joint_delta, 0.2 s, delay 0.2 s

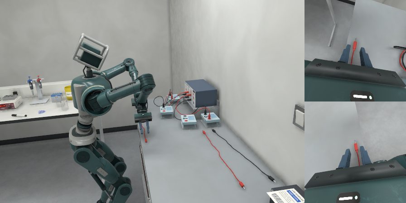R joints 113 21 -133 124 99 -94 9, 312 -241 54, -9 -70 -71, -99 12 0, 30. L joints 109 18 -129 117 89 -98 -5, 369 213 50, 9 70 -71, 99 -14 0, 30. Torso joints 368. Base. Camera 38 -1619 765, 22 91 -34, 96 -26 -6

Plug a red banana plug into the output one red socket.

R477527477508455507503490 L486523474499467516495490 T498 B500500500
